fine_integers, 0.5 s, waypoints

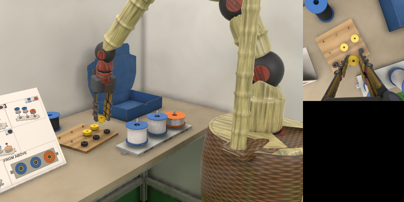R 613 241 114, 18 -1 -98, -11 -99 -1, 36. Base. Camera -512 947 596, 72 -63 -30, -66 -76 1
61273,24063,11363,31189,-1750,2922,3584,0,0,0

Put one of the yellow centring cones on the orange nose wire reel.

54906,6272,15754,30276,-6026,3147,2494,-18,19,1
